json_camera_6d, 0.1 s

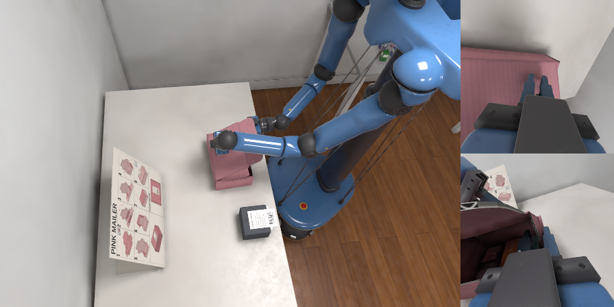R 14 -104 1559, -98 18 2, -13 -81 57, 26. L -58 -39 1490, -20 5 98, -14 -99 2, 14. Base. Camera 2180, 5 -50 -87
{"right": {"position": [0.014, -0.104, 1.559], "rotation": [-0.115, -0.560, -0.820, -0.134, -0.809, 0.572], "gripper": 0.026}, "left": {"position": [-0.058, -0.039, 1.490], "rotation": [-0.969, 0.133, -0.208, -0.140, -0.990, 0.022], "gripper": 0.014}, "base": [0.000, 0.000, 0.000]}

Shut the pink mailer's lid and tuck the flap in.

{"right": {"position": [0.014, -0.104, 1.559], "rotation": [-0.114, -0.561, -0.820, -0.134, -0.809, 0.573], "gripper": 0.036}, "left": {"position": [-0.058, -0.038, 1.490], "rotation": [-0.969, 0.133, -0.208, -0.141, -0.990, 0.022], "gripper": 0.014}, "base": [0.000, 0.000, 0.000]}
